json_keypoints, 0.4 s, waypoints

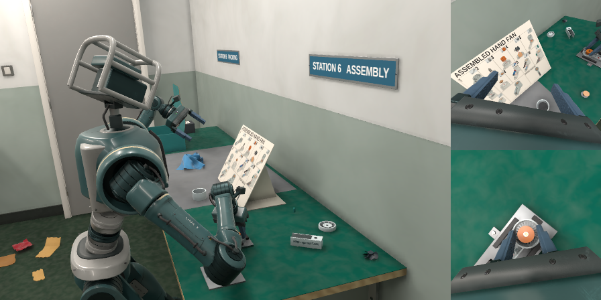R 372 -30 36, 26 33 -91, 78 -63 0, 43. L 350 421 315, 71 -40 -58, -68 -61 -41, 110. Base. Camera 38 -1219 694, 25 93 -28, 96 -28 -7
{"right": {"points": [340.9, -68.9, 144.9, 347.9, -9.7, 36.2, 396.6, -49.3, 35.9]}, "left": {"points": [265.1, 469.3, 384.1, 306.4, 381.1, 288.6, 394.5, 460.7, 341.6]}, "base": [0.0, 0.0, 0.000]}

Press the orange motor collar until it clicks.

{"right": {"points": [342.0, -67.1, 154.0, 349.0, -8.0, 45.2, 397.7, -47.6, 44.9]}, "left": {"points": [265.0, 469.3, 384.4, 306.3, 381.1, 288.9, 394.4, 460.6, 341.9]}, "base": [-0.1, -0.1, 0.000]}
